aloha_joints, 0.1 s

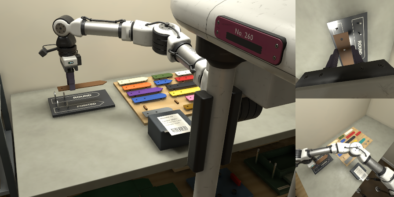R joints 2 100 -93 61 101 -93 -30, 807 312 101, -2 0 -100, 100 -2 -2, 39. Torso joints 615. Base. Camera -343 493 620, 82 -35 -45, -39 -92 1
[0.036, 1.748, -1.632, 1.069, 1.769, -1.616, -0.519, 0.36, 0.615, 0.000, 0.000, 0.000]

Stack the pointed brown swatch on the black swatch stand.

[-0.128, 1.731, -1.653, 0.824, 1.741, -1.627, -0.592, 0.27, 0.615, 0.000, 0.000, 0.000]
